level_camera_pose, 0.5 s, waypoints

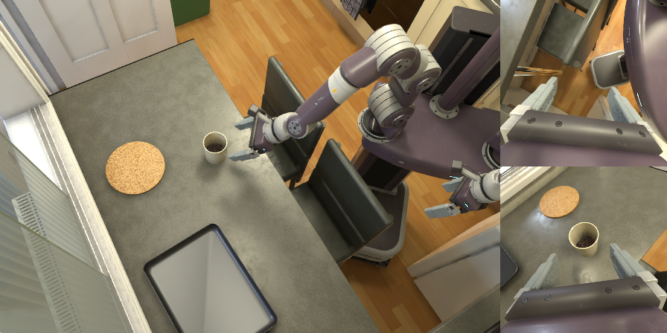R 9 1054 557, -72 68 11, 16 0 99, 94. L 550 1007 369, -31 94 13, 66 12 74, 94. Camera 1174, 4 91 41, 100 -4 0
R502763389428568511516500599094 L637752342469594513566512574094

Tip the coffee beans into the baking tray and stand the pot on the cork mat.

R495774391415551512515501599094 L637752342468594513566512574094
